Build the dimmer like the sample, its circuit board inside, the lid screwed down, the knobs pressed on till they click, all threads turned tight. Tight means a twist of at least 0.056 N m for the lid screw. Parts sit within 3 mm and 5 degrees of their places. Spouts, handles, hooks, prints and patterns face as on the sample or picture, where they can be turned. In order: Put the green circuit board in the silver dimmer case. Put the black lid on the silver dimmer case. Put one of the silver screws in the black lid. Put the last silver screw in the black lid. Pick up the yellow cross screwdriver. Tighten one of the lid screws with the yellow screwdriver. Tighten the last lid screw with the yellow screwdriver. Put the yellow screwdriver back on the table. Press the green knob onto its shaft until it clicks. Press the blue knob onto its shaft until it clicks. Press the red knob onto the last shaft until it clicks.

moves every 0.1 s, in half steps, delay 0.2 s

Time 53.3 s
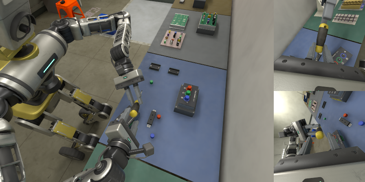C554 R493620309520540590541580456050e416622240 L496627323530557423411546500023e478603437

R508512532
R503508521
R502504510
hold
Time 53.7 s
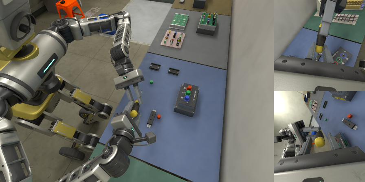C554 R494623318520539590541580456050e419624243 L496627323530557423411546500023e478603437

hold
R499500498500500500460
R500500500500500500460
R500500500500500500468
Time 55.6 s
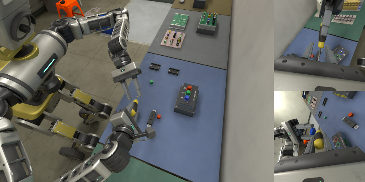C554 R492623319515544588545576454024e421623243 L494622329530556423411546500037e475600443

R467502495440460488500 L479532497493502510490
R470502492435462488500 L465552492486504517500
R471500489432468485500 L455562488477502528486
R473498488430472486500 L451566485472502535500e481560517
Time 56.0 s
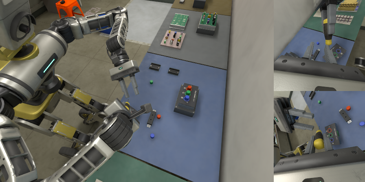C554 R486623319499570571563556446024e430612247 L492623331529556422411545499034e474602446

R469498490430478486500e530414528 L451566485471498537495e476570515
R465498492435484488500e518396525 L452568487471494537500e469582510
R466504493452490491500e503412516 L456570489475494531500e461588507
R475518498479496497500e495450504 L463574491482494524500e460584503
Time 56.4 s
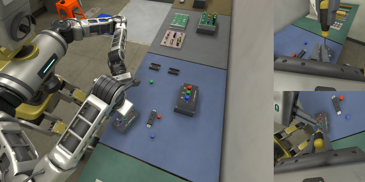C554 R479623317497598521581515444024e439597253 L481638328515545412402520494006e470616448

R486520502496498500500e492480497 L475568494490494516500e464566499
R494510501 L487550495
L497530499498500501500
hold
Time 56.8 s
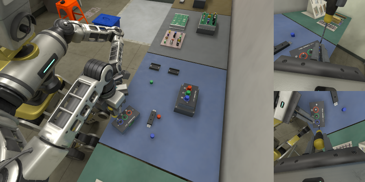C554 R473626316500600499584499446024e438584254 L473653326512535407401501488006e462633449

hold
L500500500
hold
R500500500500476500500 L499504498
R500500500500432500500 L499512498
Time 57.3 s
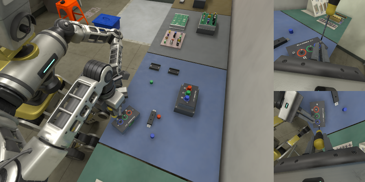C554 R473626316500600500584499446024e438584254 L473656326512534407401500487006e461635449

R500502500500400500500 L499520498
R500502500500390500500 L499522498
R500502500500388500500 L500516500
R500502500500388500500 L500508500
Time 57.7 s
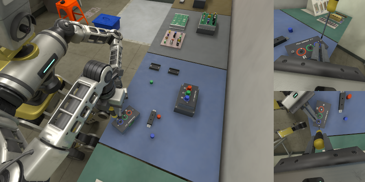C554 R473626316500600500599500485024e438586254 L473659325512534407401500487006e460636449

R500502500500388500500e497492497
R497502499500386500500e495484498
R499502498499386498500
R500504500500388500500
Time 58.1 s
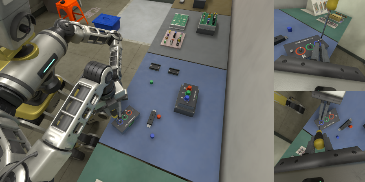C554 R473627316500600500578500562024e439588254 L472660325512533406401500488006e460637448

R500502500500388500500
R500500500500386500500e497492497
R500500500499386498500e496480500
R500500500499388498500
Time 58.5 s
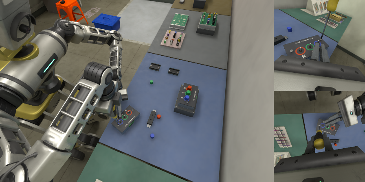C554 R473627316500600501508499600024e439589254 L472660325512533406401500488006e460637448

R500500500498412501500
R500500500498456501500
R502500499500488500500
hold
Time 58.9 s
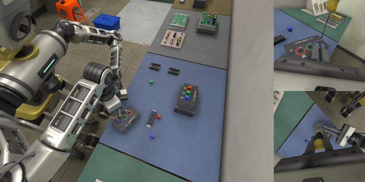C554 R472627316500600500437500578024e439588254 L472660325512533406401500488006e460637448

hold
R500508500
R500516500500508500500
R500514500500546500500
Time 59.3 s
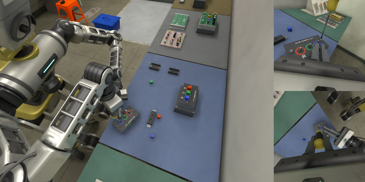C554 R473627316500600500433500574024e439588254 L472660325512533406401500488006e460637448

R500508500500590500500
R500508500500612500500
R502508499500618500500e494484496
R502508499500618500500
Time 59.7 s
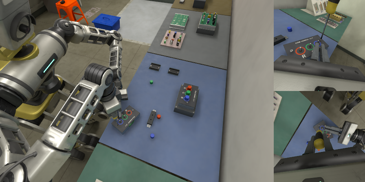C554 R473629316500600500460500592024e438588254 L472660325512533406401500488006e460637448

R502508499500618500500
R502508499500618500500
R502508499500618500500
R502508499500618500500
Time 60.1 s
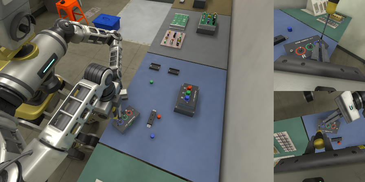C554 R473629316500600500542500591024e438585254 L472660325512533406401500488006e460637448

R502508499500618500500e495486498
R502508499500620500500e492480497
R502508499500620500500
R500508500500618500500
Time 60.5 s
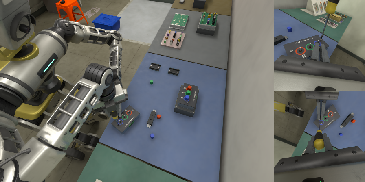C554 R473629316500600500596500529024e437583254 L472660325512533406401500488006e460637448

R500508500500618500500
R499508498500618500500
R499508498500618500500
R500508500500618500500e495480502
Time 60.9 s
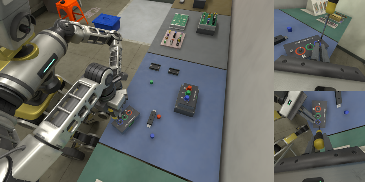C554 R473629316500600500584500446024e436579254 L472660325512533406401500488006e460637448

R500508500500618500500
R500508500500618500500
R502508499500618500500
R500508500500618500500
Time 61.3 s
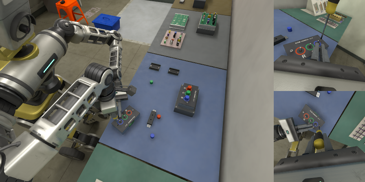C554 R473629316500600499526499403024e435575254 L472660325512533406401500488006e460637448

R499508498500618500500e493480503
R499508498500618500500e493480503
R500508500500618500500e494480505
R500508500500618500500e494478507
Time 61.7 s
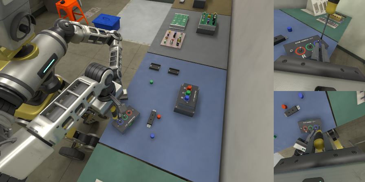C554 R473629316500600500436500423024e434572255 L472660325512533406401500488006e460637448

R500506500500612500500e494480505
R502500499500572500500
R502494499500520500500
R502492499500456500500
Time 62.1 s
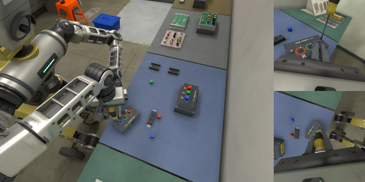C554 R472629316500600500400500496024e432567256 L472660325512533406401500488006e460637448

R500494500500406500500
R500500500500384500500
R500500500500380500500
R502500499500378500500e505516498
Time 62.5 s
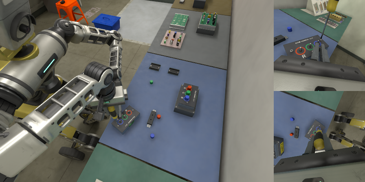C554 R473628316500600500403500474024e433569256 L472660325512533406401500488006e460637448

R502500499500378500500
R502500499499378498500
R500500500499378498500
R500500500500378500500
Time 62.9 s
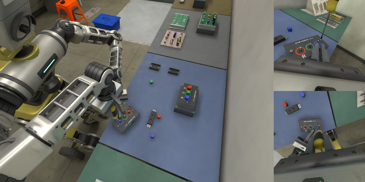C554 R473628315499600500459500409024e434573255 L472660325512533406401500488006e460637448

R500502500500378500500e504512498
R500502500500380500500
R501500502499378498500
R501500502499378498500
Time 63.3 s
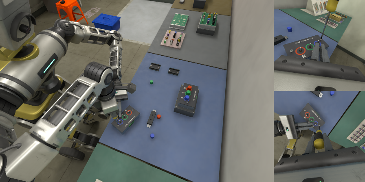C554 R473628315500600500545500411024e435577254 L472660325512533406401500488006e460637448

R500500500500378500500
R500500500498378501500
R502500499498378501500
R501500502500378500500e504514500
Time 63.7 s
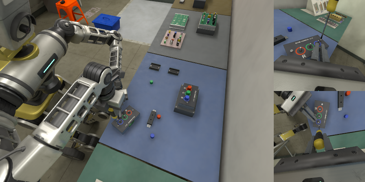C554 R473628316501600500598499478024e436581254 L472660325512533406401500488006e460637448

R500500500500378500500
R500502500500378500500
R500502500500378500500e503510501
R500500500500378500500
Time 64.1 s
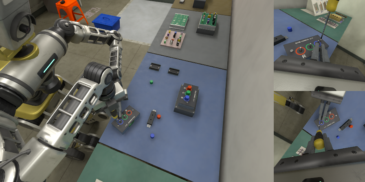C554 R473628316500600500579499562024e437584254 L472660325512533406401500488006e460637448

R500498500499386498500
R500500500500428500500
R500500500500472500500
R500500500
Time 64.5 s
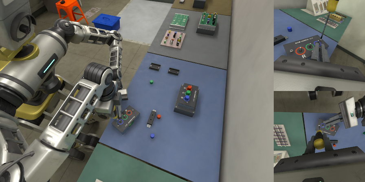C554 R473628316500600501504499600024e438587254 L472660325512533406401500488006e460637448

hold
hold
R499502498
R499504498
R499510498
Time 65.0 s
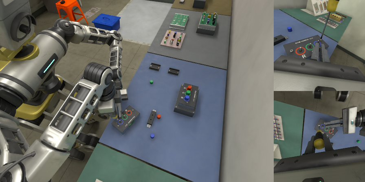C554 R473628316500600501491499600024e438587254 L472660325512533406401500488006e460637448

R500512500500508500500
R500510500500548500500
R502508499501594502500
R502508499501618502500e498488501
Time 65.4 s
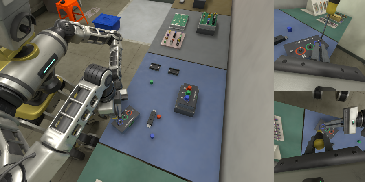C554 R472629316500600501493499600024e438588253 L472660325512533406401500488006e460637448

R502508499501624502500e495482498
R500508500500624500500
R502508499500624500500
R502508499501622502500
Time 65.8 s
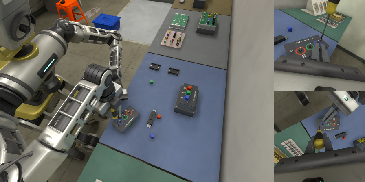C554 R473629316500600501564499577024e437585253 L472660325512533406401500488006e460637448

R502508499501624502500
R502508499500624500500
R501508497500624500500e497484503
R501508497500624500500e494480501
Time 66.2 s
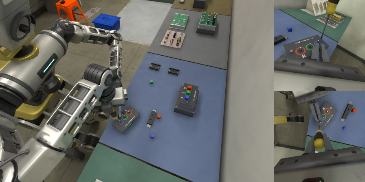C554 R473629316501600500600499499024e437583253 L472660325512533406401500488006e460637448

R501508497500624500500e494480501
R499508498500622500500
R499508498501622502500
R499508498501624502500
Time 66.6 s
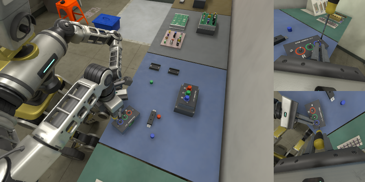C554 R473629316501600500562500422024e436579254 L472660325512533406401500488006e460637448

R500508500499624503500
R500508500499624503500e496478506
R500508500501624502500
R499508498501624502500
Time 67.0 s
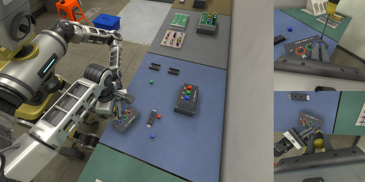C554 R473629315500600500479500402024e435576254 L472660325512533406401500488006e460637448

R499508498501624502500
R500508500499624503500
R500506500498614501500
R500500500498574501500
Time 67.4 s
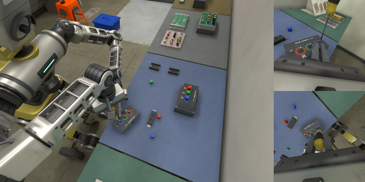C554 R473629315500600500411500455024e434572255 L472660325512533406401500488006e460637448

R499492498500522500500
R499492498500456500500e500500500
R502496499500406500500e504508498
R502500499500384500500
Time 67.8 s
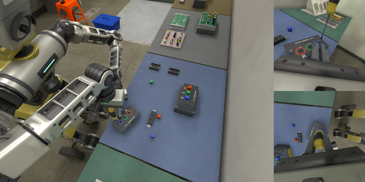C554 R472629315500600500400500506024e433569255 L472660325512533406401500488006e460637448

R502500499500380500500
R500500500500378500500
R500500500499378498500
R500500500499378498500
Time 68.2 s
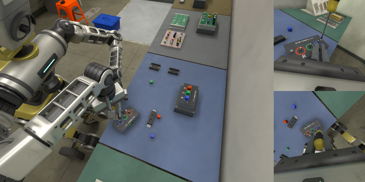C554 R472628315499600500423500436024e434572255 L472660325512533406401500488006e460637448

R502500499500378500500
R503500501500378500500e504512500
R501500502500380500500
R501500502499378498500
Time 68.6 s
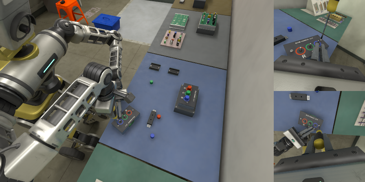C554 R473628315500600500502500400024e435577254 L472660325512533406401500488006e460637448

R500502500500378500500
R500500500498378501500
R500500500500378500500
R500500500500378500500e502510499
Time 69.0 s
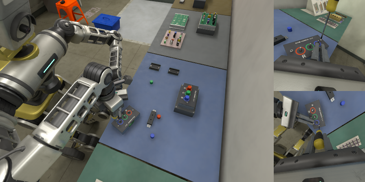C554 R473628315500600500579500438024e436580254 L472660325512533406401500488006e460637448

R500502500500378500500
R501500502499378498500
R500500500500378500500
R500500500500378500500
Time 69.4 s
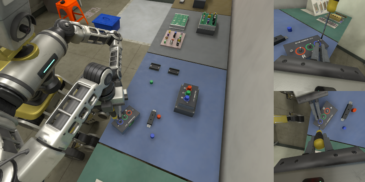C554 R473628316500600500598500522024e437583253 L472660325512533406401500488006e460637448

R500500500500378500500e503508501
R500500500499378498500
R500500500499386498500
R500502500498428501500
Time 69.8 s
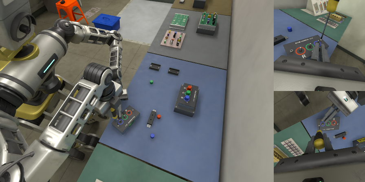C554 R473628316500600501544499590024e438587253 L472660325512533406401500488006e460637448

R500500500498472501500
hold
hold
R502502499
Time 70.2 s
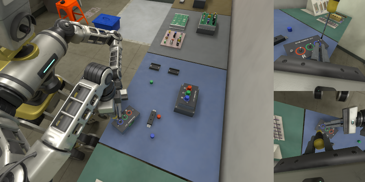C554 R472628316500600500491500600024e439588254 L472660325512533406401500488006e460637448

hold
R500508500
R500514500500508500500
R500512500500550500500
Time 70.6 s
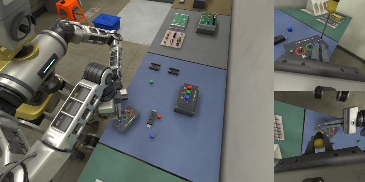C554 R473628316500600500491500600024e439588254 L472660325512533406401500488006e460637448

R502508499500594500500
R502508499501616502500
R502508499501622502500e494484496
R502508499500624500500e495482498
